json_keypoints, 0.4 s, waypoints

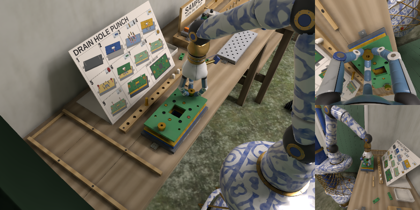R 450 -91 68, 0 0 -100, -55 83 0, 21, tips 0 -18 146, 17 9 147, -15 10 146. Base. Camera 166 562 768, 37 -56 -75, -82 -57 2
{"arm": {"points": [450.2, -90.3, 187.8, 461.6, -107.8, 67.9, 438.7, -73.5, 67.8], "thumb": [0.0, -18.2, 146.1], "index": [17.4, 9.0, 146.8], "middle": [-15.2, 9.6, 145.9]}, "base": [0.0, 0.0, 0.000]}

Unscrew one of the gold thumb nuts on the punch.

{"arm": {"points": [448.7, -90.8, 188.4, 460.3, -110.8, 68.4, 437.2, -71.3, 68.3], "thumb": [0.0, -21.3, 146.3], "index": [19.8, 10.4, 146.6], "middle": [-16.7, 10.4, 146.0]}, "base": [0.1, 0.1, 0.000]}
